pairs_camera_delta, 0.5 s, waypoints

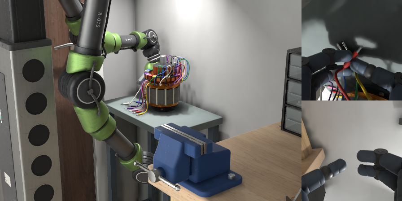R 198 173 1597, 77 -21 60, -64 -24 73, 14, tips 0 -16 130, 12 15 131, -12 15 131. L -14 -22 2131, -28 96 4, 95 28 12, 0, tips 0 6 129, 12 -8 131, -12 -5 130. Base. Camera 672, -1 -95 -32

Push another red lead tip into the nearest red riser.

R: position x=+0 y=+0 z=+0 thumb thumb_x=+0 thumb_y=+0 thumb_z=+0 index index_x=+0 index_y=+0 index_z=+0 middle middle_x=+0 middle_y=+0 middle_z=+0 | L: position x=-3 y=+5 z=-3 rotation rx=-0.2 ry=+0.0 rz=+0.1 thumb thumb_x=+0 thumb_y=-5 thumb_z=-2 index index_x=+0 index_y=+6 index_z=-3 middle middle_x=+0 middle_y=+3 middle_z=-2 | base forward=+0 left=+0 turn_left=+0.0
